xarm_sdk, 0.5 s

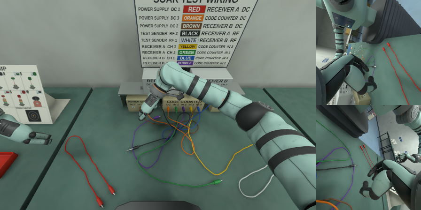R 469 51 142, 18 21 -96, -76 65 0, 8, tips 15 25 90, 15 54 91, 6 36 62. L 334 353 200, 32 -12 -94, 34 94 -1, 8, tips 15 -25 90, 14 -55 92, 5 -36 62. Base. Head 0 39. Camera 152 2 554, 68 0 -73, 0 -100 0
right.set_servo_cartesian([468.6, 51.3, 142.0, 179.9, 15.8, -130.7])
right.set_gripper_position(86)
right.move_thumb(15.0, 24.5, 90.0)
right.move_index(14.8, 54.5, 91.5)
right.move_middle(5.5, 36.1, 62.4)
left.set_servo_cartesian([333.9, 353.5, 200.2, -179.7, 20.3, 160.1])
left.set_gripper_position(87)
left.move_thumb(14.6, -24.7, 90.3)
left.move_index(14.5, -54.7, 91.7)
left.move_middle(5.3, -36.5, 62.5)
base.move(0.0, 0.0, 0.0)
head.move(0.0, 39.0)

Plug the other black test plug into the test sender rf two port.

right.set_servo_cartesian([423.5, 79.8, 106.7, 179.8, 18.1, -109.9])
right.set_gripper_position(92)
right.move_thumb(15.5, 24.2, 90.0)
right.move_index(14.8, 54.5, 91.4)
right.move_middle(5.5, 36.2, 61.8)
left.set_servo_cartesian([333.7, 353.4, 200.3, -179.6, 20.3, 160.1])
left.set_gripper_position(91)
left.move_thumb(14.4, -24.7, 90.3)
left.move_index(14.2, -54.4, 91.6)
left.move_middle(5.1, -37.0, 62.4)
base.move(0.0, -0.1, 0.0)
